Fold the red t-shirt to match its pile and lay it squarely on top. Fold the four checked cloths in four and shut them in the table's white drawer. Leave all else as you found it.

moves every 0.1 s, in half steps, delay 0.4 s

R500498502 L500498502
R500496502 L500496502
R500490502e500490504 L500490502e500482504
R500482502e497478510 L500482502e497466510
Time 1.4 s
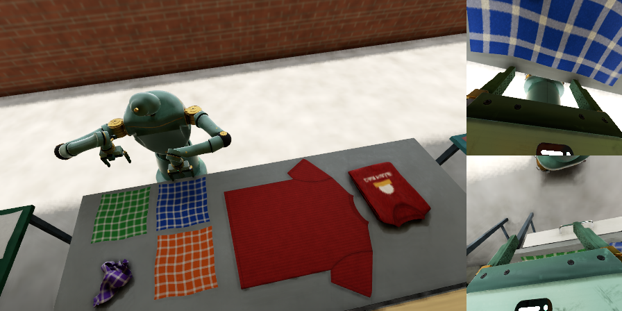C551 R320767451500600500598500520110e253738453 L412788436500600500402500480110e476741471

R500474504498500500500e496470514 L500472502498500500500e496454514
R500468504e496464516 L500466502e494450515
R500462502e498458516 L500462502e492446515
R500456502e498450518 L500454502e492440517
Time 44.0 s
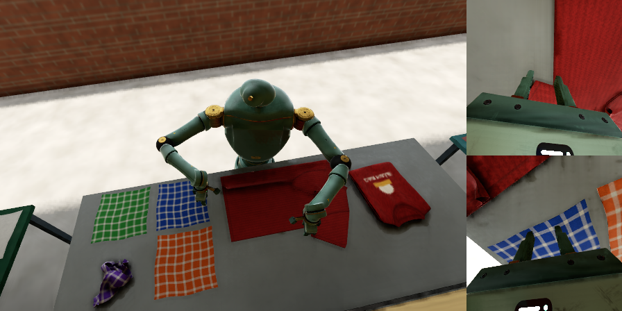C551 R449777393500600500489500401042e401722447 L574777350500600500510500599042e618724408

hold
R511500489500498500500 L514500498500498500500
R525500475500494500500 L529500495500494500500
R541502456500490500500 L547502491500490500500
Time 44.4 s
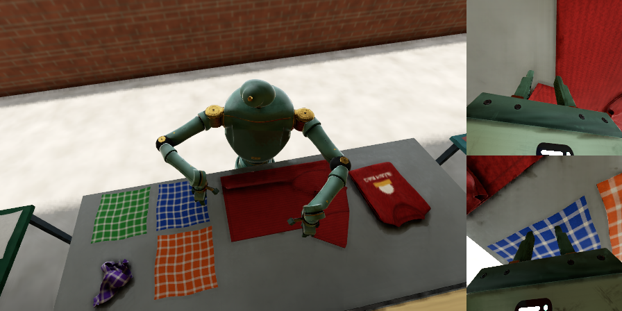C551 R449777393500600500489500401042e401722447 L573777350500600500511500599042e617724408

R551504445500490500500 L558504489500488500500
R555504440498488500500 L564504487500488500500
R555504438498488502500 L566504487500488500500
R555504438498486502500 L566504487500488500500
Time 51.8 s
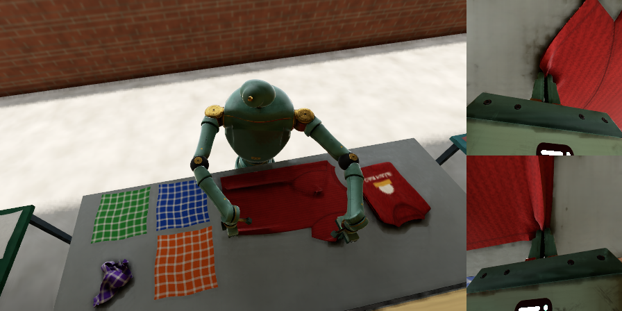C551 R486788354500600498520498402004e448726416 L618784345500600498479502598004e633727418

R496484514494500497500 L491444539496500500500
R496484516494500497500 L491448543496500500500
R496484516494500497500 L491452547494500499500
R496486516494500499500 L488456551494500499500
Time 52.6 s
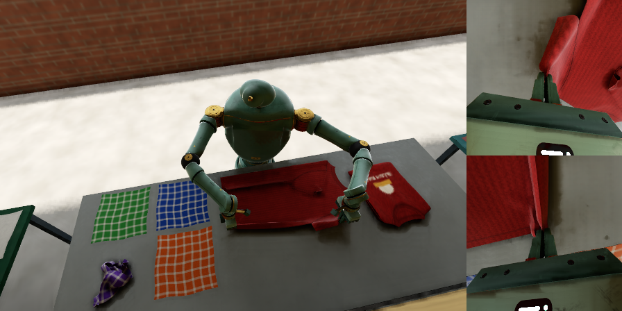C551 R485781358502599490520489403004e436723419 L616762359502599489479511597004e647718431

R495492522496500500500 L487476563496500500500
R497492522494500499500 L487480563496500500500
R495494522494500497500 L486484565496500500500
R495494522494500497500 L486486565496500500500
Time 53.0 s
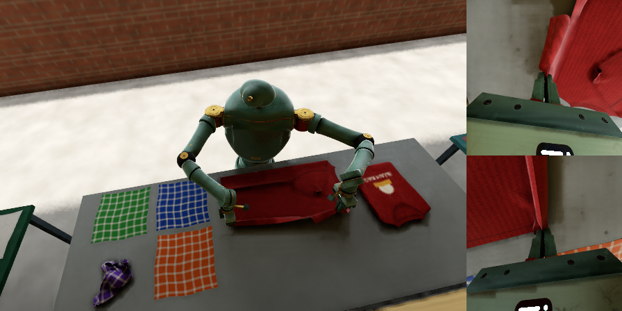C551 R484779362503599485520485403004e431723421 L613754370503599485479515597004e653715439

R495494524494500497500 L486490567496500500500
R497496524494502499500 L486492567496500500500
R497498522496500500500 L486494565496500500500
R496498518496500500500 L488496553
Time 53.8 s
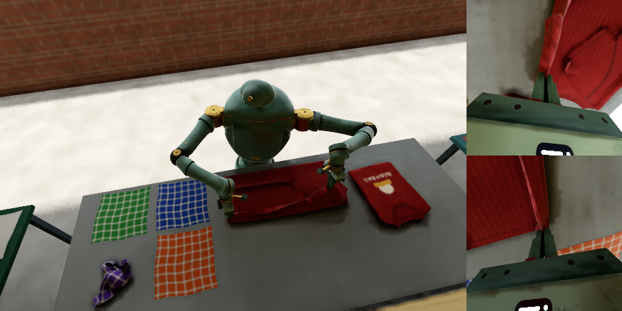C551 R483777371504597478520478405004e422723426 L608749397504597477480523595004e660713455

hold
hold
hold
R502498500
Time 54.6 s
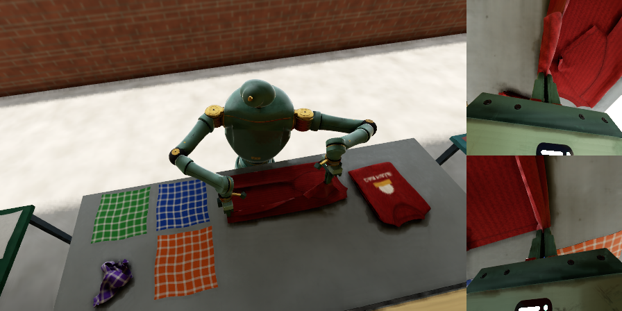C551 R482776372505597477520477405004e422723427 L607749400505597477480523595004e661713456

R513498495 L510498497 B498494500
R515498494 L513500493 B497493500
R515498494 L515498492 B497492500
R517498494498500500500 L517498492 B497490500
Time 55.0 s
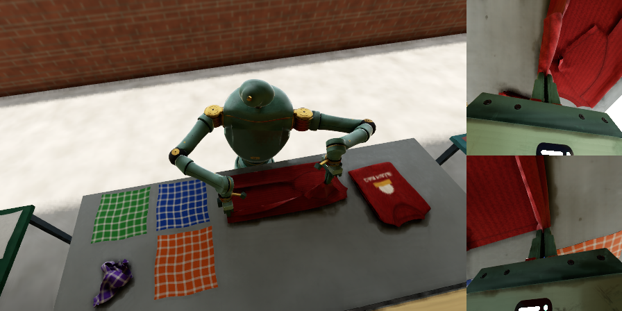C551 R482776372504597477520477405004e422723427 L607749400505597477480523595004e659713458

R519500490 L519500492 B496489500
R519500488 L521500490 B495489500
R521498490 L523498491 B495488500
R525498489 L525498489 B495487500
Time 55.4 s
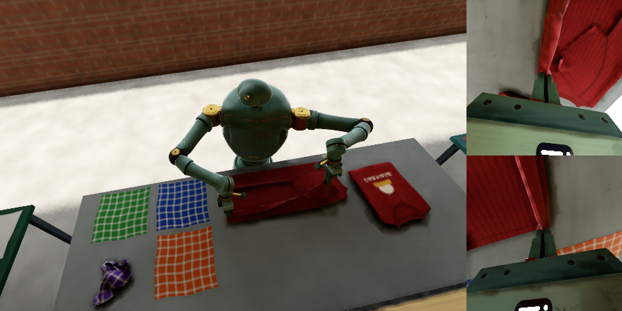C551 R482776372504597477520477405004e421723426 L607749400504597477480523595004e657713461

R525500489 L523498489 B495486500
R525498489 L526498487 B495486500
R528498487 L528498487 B495485500
R528498485 L530500487 B494485500
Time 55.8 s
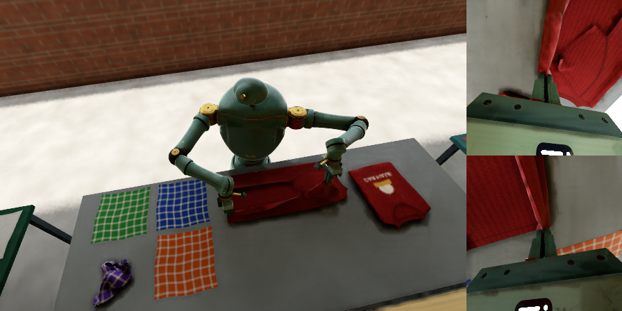C551 R482777372505597477520477405004e421723426 L607749400504597477480523595004e652714465

R530500485 L528500487 B494484500
R530498487 L530498487 B494484500
R530498487 L530498485 B494484500
R530498485 L530498483 B493484500
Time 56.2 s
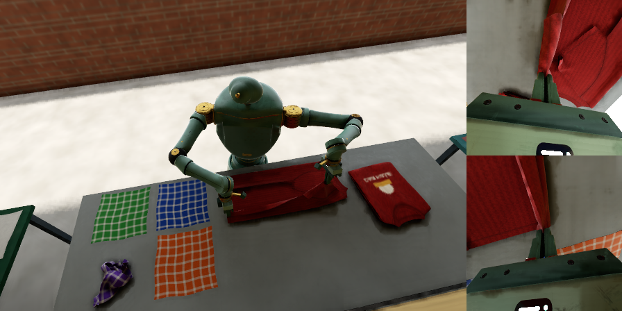C551 R482777372505597477520477405004e421723427 L607749400504597477480523595004e647714469

R532498486 L532498486 B493483501
R530498485 L530498485 B494483501
R530498485 L530498485 B494483500
R530500485 L530500485 B494484500
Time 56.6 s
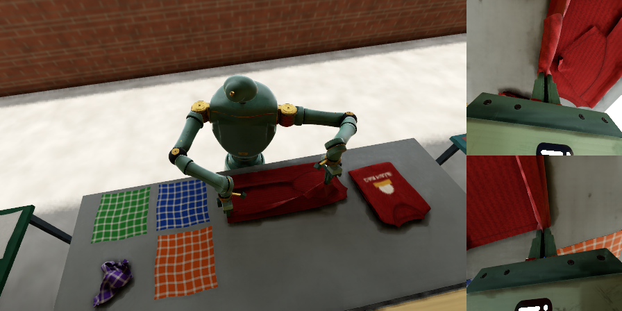C551 R482777372505597477520477405004e422723427 L607749400504597477480523595004e640714473

R530498487 L530498487 B494484500
R530498487 L530498487 B494484500
R528498485 L528500485 B494484500
R526498487498502500500e532508498 L528500487 B494485500
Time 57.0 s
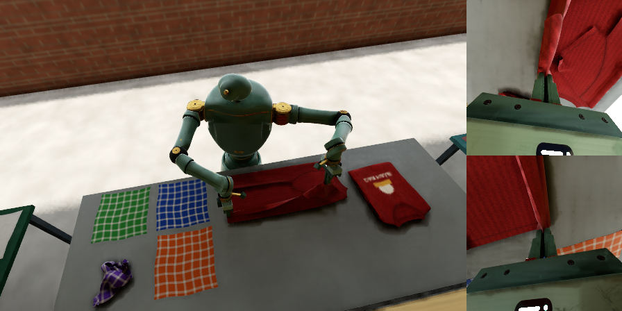C551 R482777372505597478520477405004e423723429 L607749400504597477480523595004e634714477

R528498487 L528498487 B494486500
R525500489 L525498489 B495487500
R523498489 L523498489 B495487500
R521498488 L521500488 B495488500
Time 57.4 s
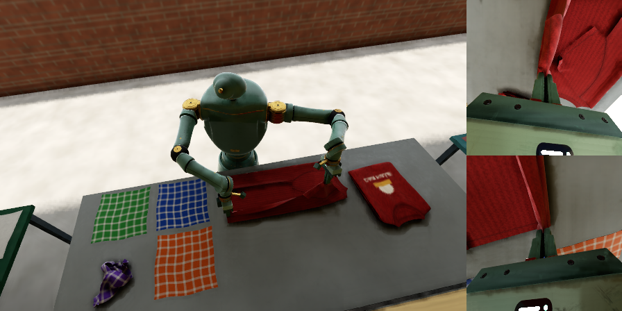C551 R482777372505597477519477405004e424723431 L607749400504597477479523595004e627714480

R521498490 L521498490 B496488500
R521498492 L521498492 B496489500
R517498492 L517498492 B496490500
R515498494 L515498494 B497492500
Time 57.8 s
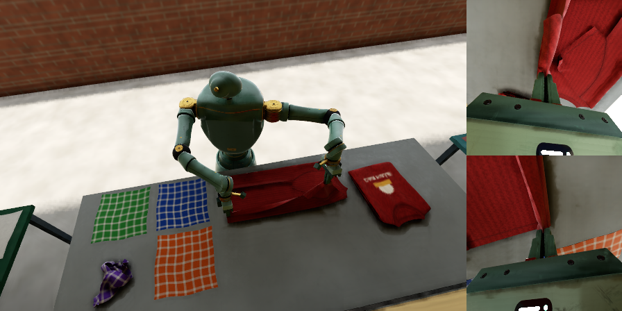C551 R481776372505597477519477405004e426723433 L606749400504597477480523595004e622714481

R513498493 L515498496 B498493500
R511500493 L513500495 B498494500
R509498495 L509500495 B498495500
R508498499 L506498497 B498496500
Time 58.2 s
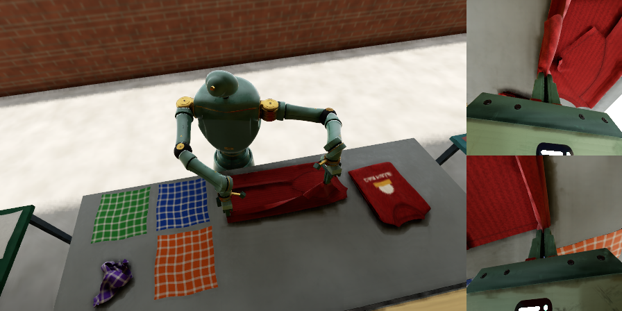C551 R481776372505597477519477405004e427723435 L606749400504597477480523595004e618714482

R506498499 L504498498 B499497500
B499498500
hold
L500498502500502500500
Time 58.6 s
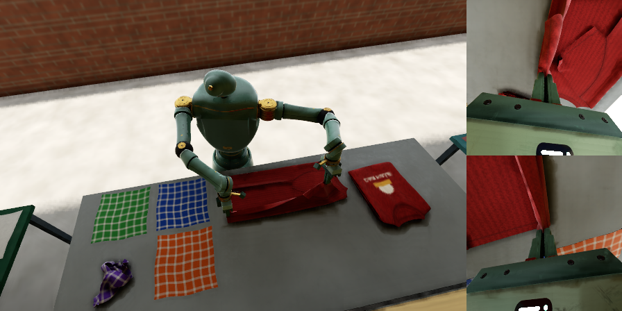C551 R481776372505597477519477405004e428723437 L606749400504597477479523595004e616714482

hold
hold
L500498500
hold
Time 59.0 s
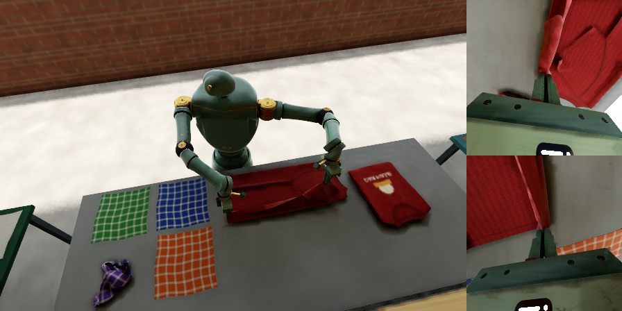C551 R481776373505597477519477405004e429722437 L606749400504597477480523595004e615714483

hold
hold
hold
hold
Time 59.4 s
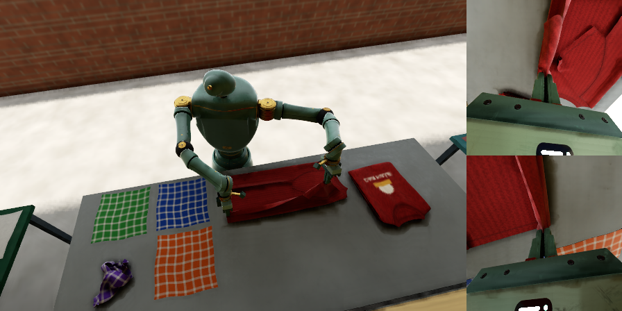C551 R481776372505597477519477405004e429722437 L606749400504597477480523595004e615714482

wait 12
R499498506498500500500 L496500514498500500500
R499498512496500500500 L495502530
R498498518494500499500 L490504549494500499500
R497498522494498497500 L489508561494500497500
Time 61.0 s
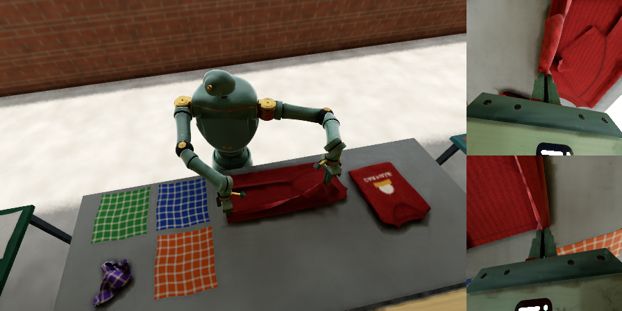C551 R481777372505597477519477405004e429722437 L606749400504597477480523595004e615714483

R497498522494498497500 L488512565494500497500
R497500522494500497500 L486518565494500499500
R495504522494500499500 L487524563494500499500
R495506522494500499500 L487530561494500499500
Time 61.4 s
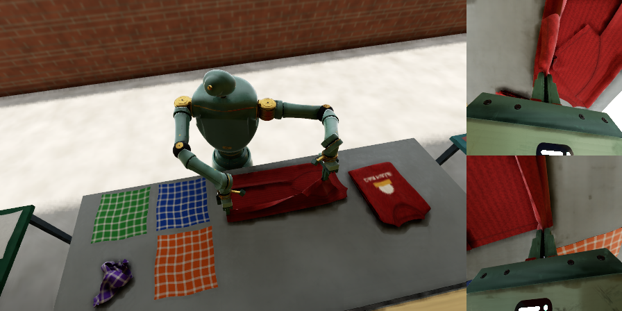C551 R481776375505596474520473406004e423723437 L605750409505596474480527594004e617714493

R498508520494500497500 L487536557494500499500
R496510518494500497500 L488540553494500499500e492508568
R498512518494500499500 L490544549494500501500e489510561
R496512516494500499500 L491548543494500501500
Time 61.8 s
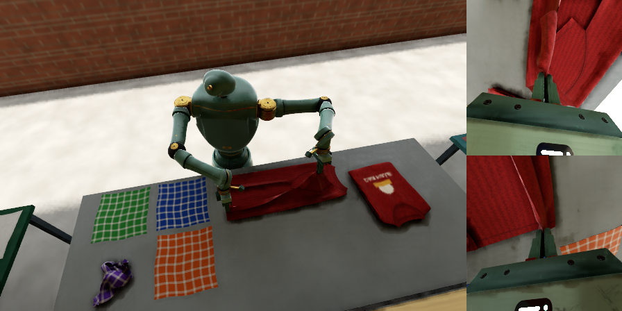C551 R480777380506595469519469407004e417724437 L602755422507595469481531593004e617712509

R498514514494500497500 L491554539494500499500
R497516512492500497500 L492556531494500497500
R499516510492500499500e486502502 L493560525492500499500
R499516508492500499500e490496501 L496560520492500499500
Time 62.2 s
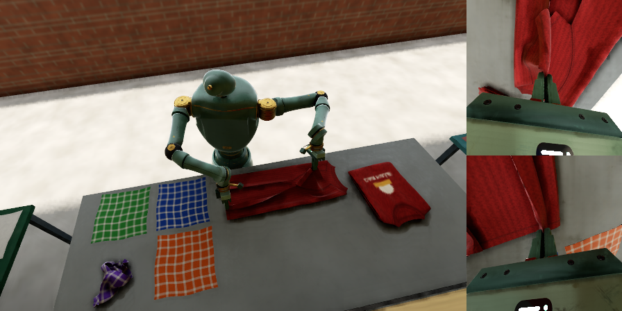C551 R480780383507593465519464409004e413727437 L600766433507593464480536591004e615713522

R500512504 L497550512494502499500
R500510502496500498500 L497536508e498514504
L500520504498500500500e498510502
hold
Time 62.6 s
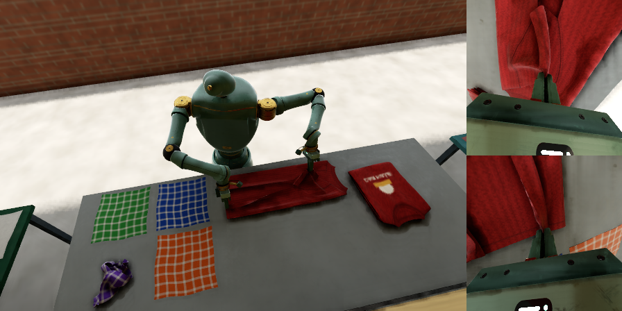C551 R479783385508591460519460410004e410728438 L599778437508591460481541589004e613714528

hold
hold
hold
R498498502504498502513 L500496502506500501513
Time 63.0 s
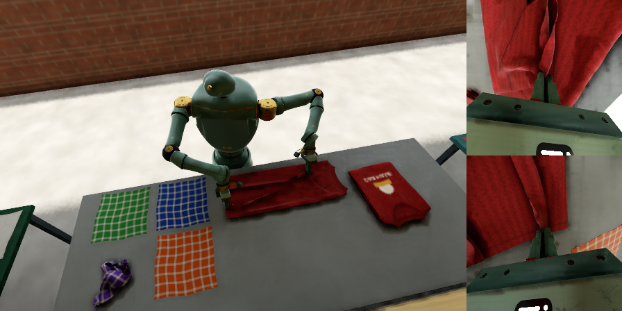C551 R479785385509591459518458411004e409729438 L599783438509591459481542589004e613716529

R495494506512498503527 L499494506514500502527
R494494513519500506500 L496494514522500505500
R494498521523500507506 L495498522528500505506
R492502531523500507500 L493498527530500505500
R492500537522500505505 L492500531528500505505
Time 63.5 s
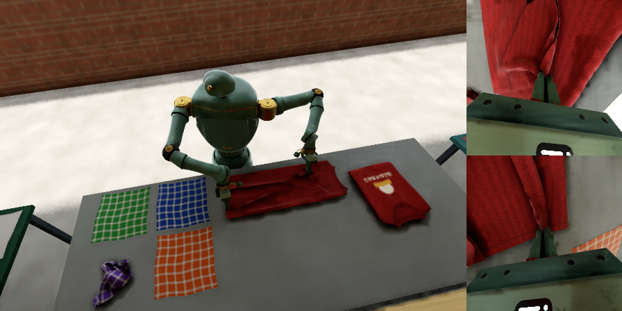C551 R479784385508592461519460410029e410728438 L599782438508592461481540590028e614715527

R491500539520500504500 L494498534526500505500e505496491
R491498539520502504500 L494498534524500505500
R492492537518502504500 L493492529518502504500
R492486533516504504500 L493484523512502503500
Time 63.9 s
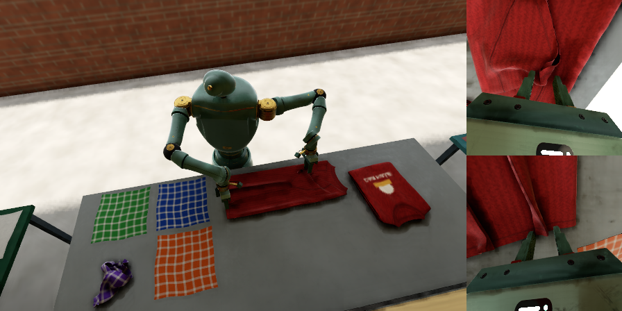C551 R478784390505597476521476405042e412725437 L598782443505598479480521596042e615712522

R493478527514504504500 L494474519508502501500
R495472524512502501500 L494472517506502501500
R495470522510502501500 L494472515506502501500
R494472519508502503500 L494470513506502501500
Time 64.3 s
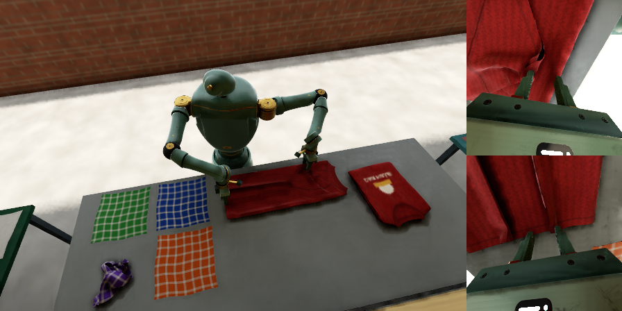C551 R476783399502599490520490402042e411723437 L597780449501600494481506598042e615711522

R496476516506502503500 L497474510506502501500
R497482512506502501500 L499482506
L500490504
hold
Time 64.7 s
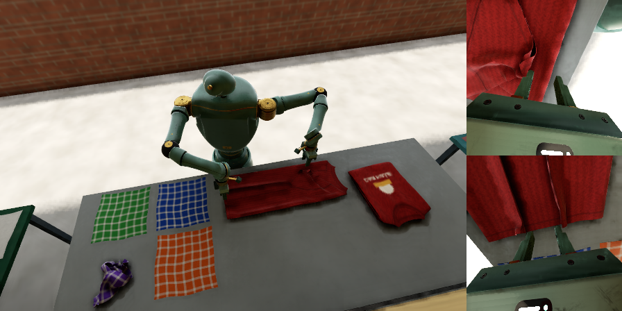C551 R475778403501600497518497402042e411719437 L596775452501600498482502598042e615709523

hold
L500500500
R500498502
hold
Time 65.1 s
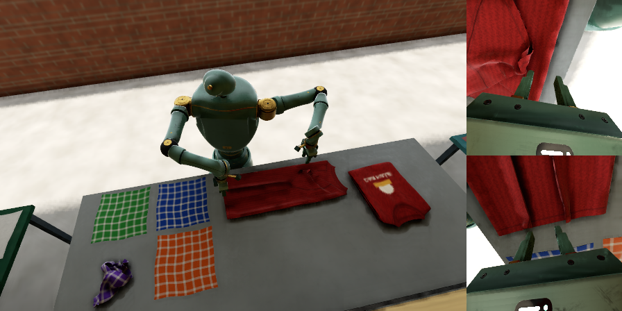C551 R475775405500600500517500402042e410718437 L595772453500600500483500598042e615708523

hold
L500500500
R500500500
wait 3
R495498506500506500500 L485496488500506500500
R489496511500514500500 L467492470500512500500
R482494516500522500500 L447490450500520500500e515518425
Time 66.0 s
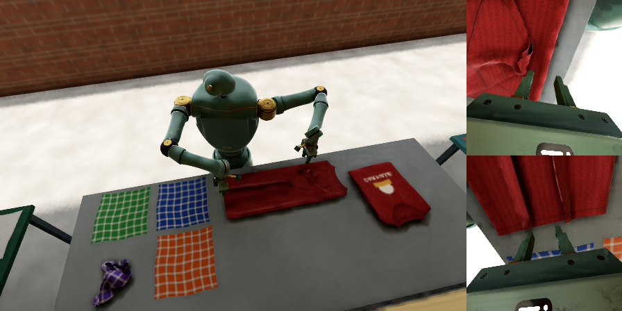C551 R475775405500600500517500402042e410718437 L595772453501600500483500598042e615708523

R481492522500528500500 L433488438500524500500
R481492524500530500500 L425488433500526502500
R481492524500530500497 L421488433500528502497
R481494524500532500500 L421490431500528500500
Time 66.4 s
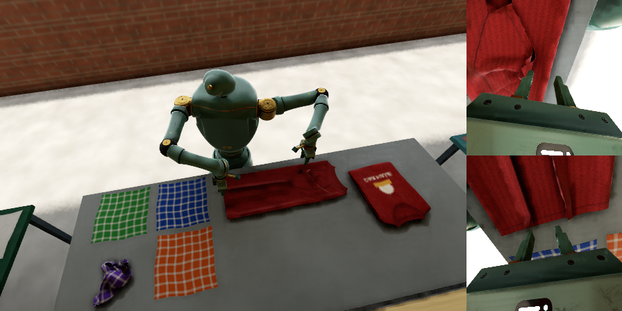C551 R472774408500600500506500400042e408718437 L587771446500600500493500600042e617709515

R483496524500532500500 L421490431500528500500
R485496524500534500500e481516506 L421492431500528500500
R489496525500534500500 L419494432500530502500
R489496523500534500500 L419496434498530502500
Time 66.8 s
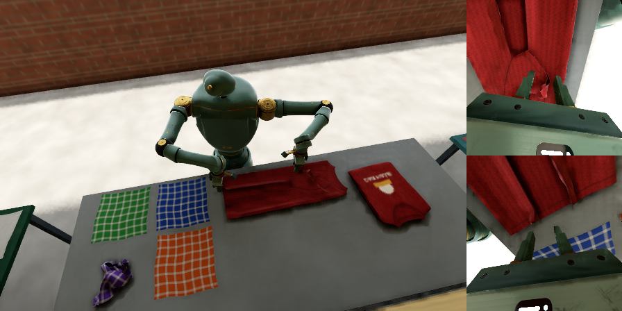C551 R469773412500600500486500401039e402719438 L573769433500600501510499599039e617715491

R491498523500532500500 L421496435498530500500
R493500523500532500500 L423498437498530500500e448510411
R495500524502532500500 L426500439498532500500
R499500524500532500500 L429502437498534500500
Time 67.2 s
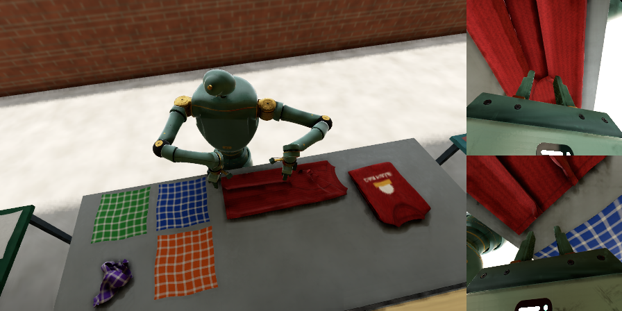C551 R466772417500600499462499407039e399721439 L556767419500600501531499595039e609720468

R501500526500532500500 L427504437500536502500
R503502525500532498500 L425506437500534502500
R503502525500532498500 L427506437498534500500
R503504525500532500500 L429508437498534500500
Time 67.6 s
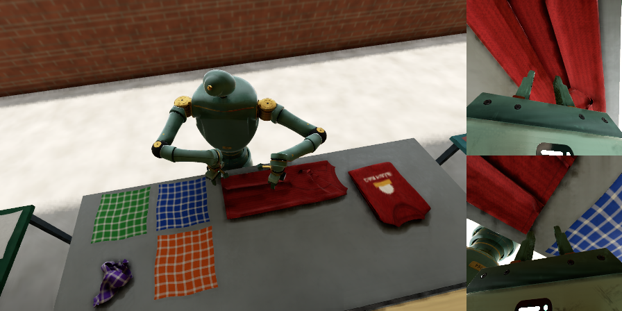C551 R466772422499600500439499421039e397724440 L538768404500600501555499584039e597723450

R505504525500532500500 L428508441498536502500
R506504521500532500500 L434510448498536502500
R506504519500532500500 L437510452496534500500
R508504515500532500500 L440510459498534500500
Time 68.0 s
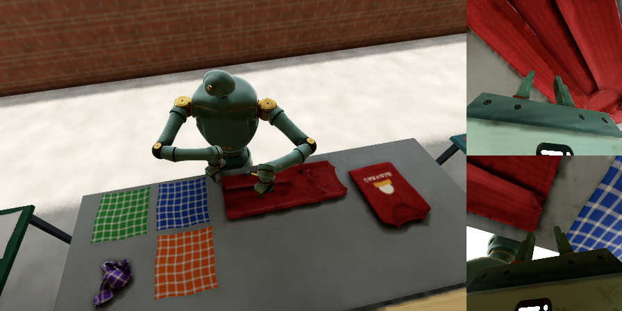C551 R466773426500600500424500435039e396727440 L524769393500600502572499570039e581725437

R509504513500532500500 L441510467498534500500
R511506509500528500500 L436514475498532502500
R515510508500524500500 L426518479498528502500
R522514505500522500500e518506498 L416524480498526500500
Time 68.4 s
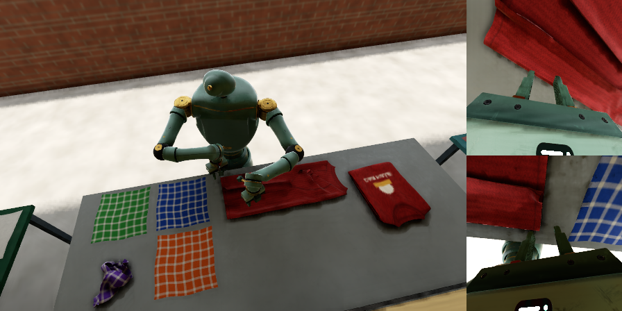C551 R467774430500600500411500454039e397730440 L510771383500600502587499549039e565728429

R524518505500522500500e521506496 L412528482498526500500
R524518503500518500500e521508496 L429528488498524500500
R520516502500514498500e516508498 L454526495498518502500
R512508501500508498500 L482514498496510502500
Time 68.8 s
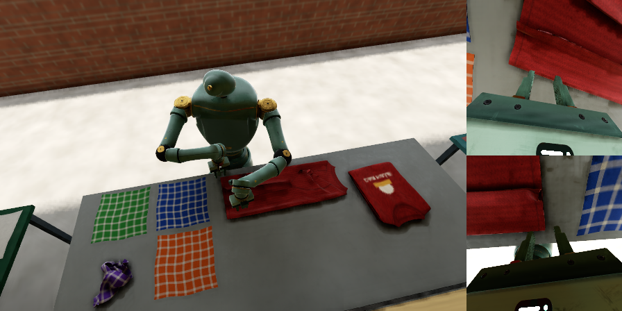C551 R471776431499600500404499472039e401732440 L495775378500600502595499530039e548731426

R506502503
L502500500
L502500500500500500500
hold
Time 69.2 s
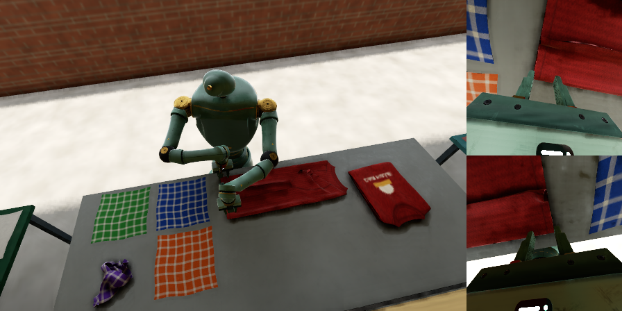C551 R474780431500600501402500482039e404733440 L484780377500600501599500517039e536733426

R500500500
R500506500 L502506502
R502514500 L502514502
R502526500 L504524504
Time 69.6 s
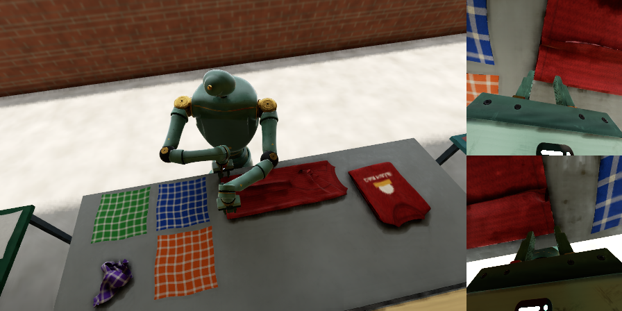C551 R475780431500600500402500482039e404734440 L484780377500600500599500517039e537733426

R504532500498502500500 L503530506
R502528500e502504500 L505528507
R502520500e502494498 L504520504
R502508498500500500497 L502508502500498500497
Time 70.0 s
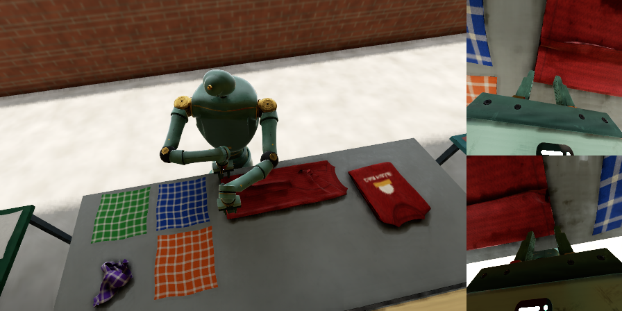C551 R475784431500600500402500483039e404735440 L484783378500600500599500517039e537735427

R502502500500500500509
R500500502 L500500502
hold
hold
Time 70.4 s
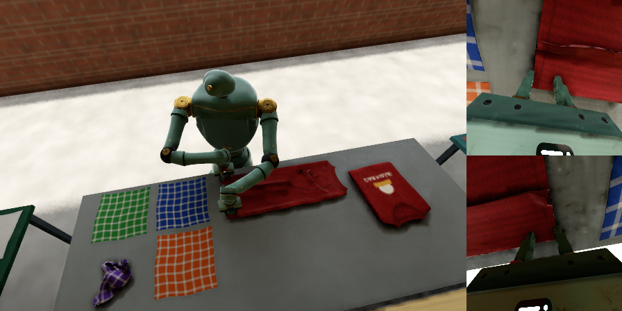C551 R476787431500600500401500483036e405736440 L485787378500600500599500517036e538738427

hold
L500500502500502500503
R500502500 L500502502
R500504500 L500506500
L500506500500498500497
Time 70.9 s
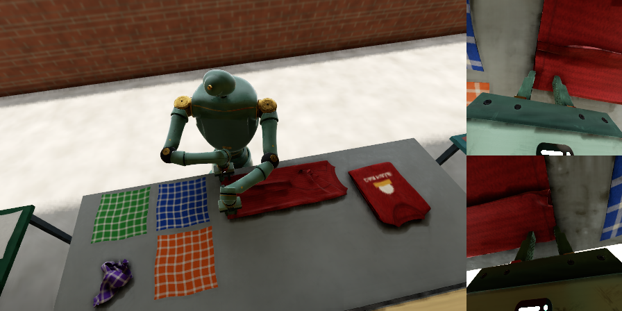C551 R476787431500600500401500483038e405736440 L485787378500600501598500518036e538738427

R500502502 L500506502
R500504502
R500504502500500500494 L502506500500500500494
R502504500 L504504502
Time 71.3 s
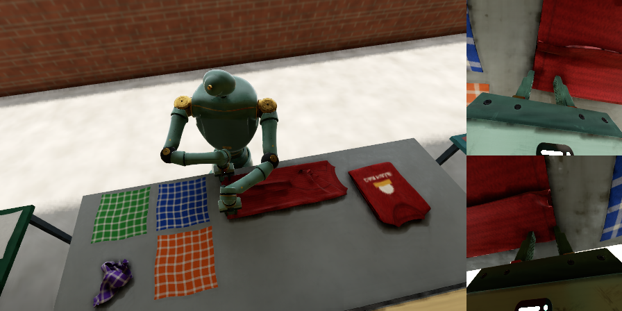C551 R476788431500600500401500483038e405736440 L485788378500600501599500517036e538738428

R504504500500500500496 L506504503500500500497
R504504500
R504504500500500500496 L506506501500500500495
R504504500
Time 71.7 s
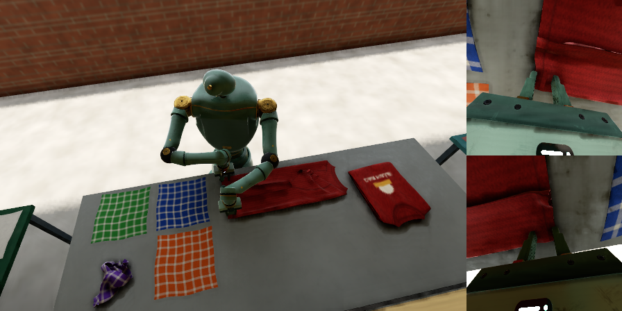C551 R476788431500600499401500483032e405736440 L485788378500600500598500517030e538738428

R504506500500500500495 L506506501500500500496
R504506500 L506504501
R504504500500500500496 L506506503502500500495
R506504501 L506506503
